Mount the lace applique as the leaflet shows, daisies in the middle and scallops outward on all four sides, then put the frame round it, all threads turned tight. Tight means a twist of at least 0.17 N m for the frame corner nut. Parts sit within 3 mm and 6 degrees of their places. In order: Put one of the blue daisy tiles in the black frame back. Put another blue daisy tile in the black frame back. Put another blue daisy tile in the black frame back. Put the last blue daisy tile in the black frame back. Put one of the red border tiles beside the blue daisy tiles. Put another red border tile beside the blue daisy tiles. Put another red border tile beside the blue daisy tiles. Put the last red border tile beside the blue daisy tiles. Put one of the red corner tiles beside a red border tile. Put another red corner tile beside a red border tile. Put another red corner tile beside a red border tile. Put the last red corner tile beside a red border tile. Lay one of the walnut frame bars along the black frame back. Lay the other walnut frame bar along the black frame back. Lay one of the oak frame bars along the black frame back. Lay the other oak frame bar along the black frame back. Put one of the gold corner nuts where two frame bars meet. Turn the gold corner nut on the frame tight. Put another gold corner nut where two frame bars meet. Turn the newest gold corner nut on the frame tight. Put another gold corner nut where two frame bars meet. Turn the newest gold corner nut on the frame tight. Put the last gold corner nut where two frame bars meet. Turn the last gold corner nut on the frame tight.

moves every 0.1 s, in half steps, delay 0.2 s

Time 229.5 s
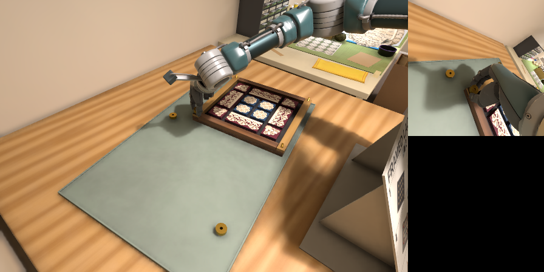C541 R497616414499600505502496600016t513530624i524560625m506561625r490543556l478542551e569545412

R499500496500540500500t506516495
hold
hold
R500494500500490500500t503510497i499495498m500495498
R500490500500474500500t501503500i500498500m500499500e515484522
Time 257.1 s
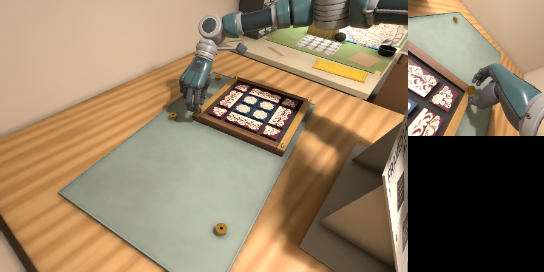C541 R498613414498600496456496410032t514523624i524570625m506570625r491540565l479539559e581538422

hold
Re493494495
hold
hold
hold
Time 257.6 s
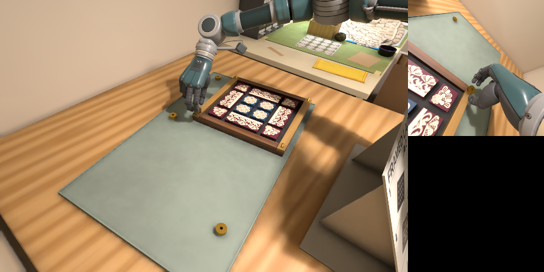C541 R498613415498600496456496410032t514523624i524570625m506570625r491540565l479539559e579536422

hold
hold
R503512496t501505500i500495500m500495500e501522496
R505524495e499530494
R506520497t500505500i500495500m500495500e499522494
Rt500504500i500495500m500499500
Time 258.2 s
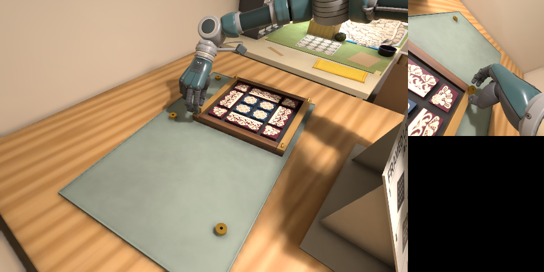C541 R498616414498600496456496410025t515527624i524566626m506567626r491540565l479539559e580539422

R502500498t500504500i500495500
R502498498502502500500t500504500i500494500
R502498498502506500500t500501499i499498499m500498499
R502498498500514500500t501506498i499496498m500495498l500500499
R502498498500528502500t501511497i498494498m500493498r500500497l501500497
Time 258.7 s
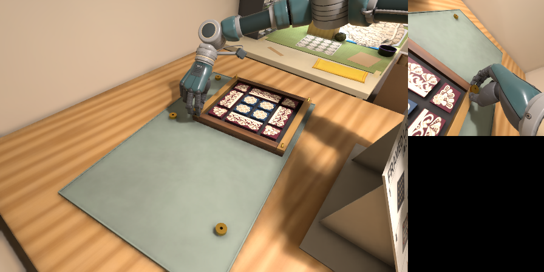C541 R498617414498600497454496411019t515530625i524562626m506566626r491540565l479539559e580539422

R502498500500546502500t502514496i499492498m500493498
R502498500500564500500r500500497l501501497
R502498498500578500500r500500497l500500498e538454525
R502498498500572502500i498492497m499493497l500500498
R502496500500546502500r499500497l500500498
